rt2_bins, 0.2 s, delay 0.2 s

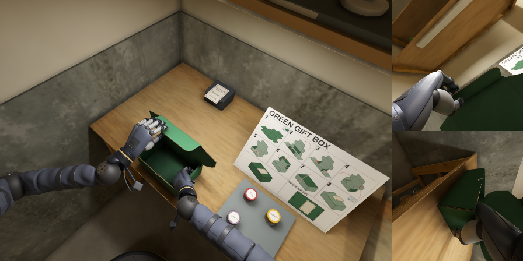R 539 -84 875, 61 -25 -75, 30 95 -8, 4, tips 14 38 123, 20 57 124, 3 57 125, -12 57 121, -27 59 109. L 588 46 1090, 85 -26 -46, -44 14 -89, 10, tips 15 -37 123, 19 -61 124, 4 -62 124, -13 -61 121, -27 -63 109. Base. Camera 242 -206 1714, 53 20 -83, 40 -92 3

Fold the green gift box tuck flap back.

0 128 128 128 128 128 128 255 128 128 128 128 128 128 128 128 128 128 128 128 128 128 128 126 129 135 130 138 128 174 128 130 127 128 129 128 128 126 128 128 126 127 128 125 128 128 128 128
